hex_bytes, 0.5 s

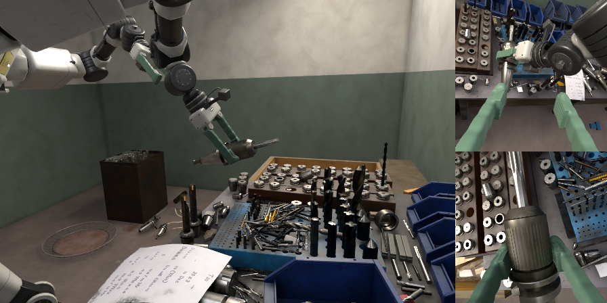R 15 202 846, 57 82 8, -31 31 -90, 50. L -188 -3 963, 54 59 -60, -57 -27 -78, 66. Camera 1169, -1 23 97, 100 3 0

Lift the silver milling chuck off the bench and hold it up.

84975468896D8383BDAC8A90686A8DA428CE3F9B1E
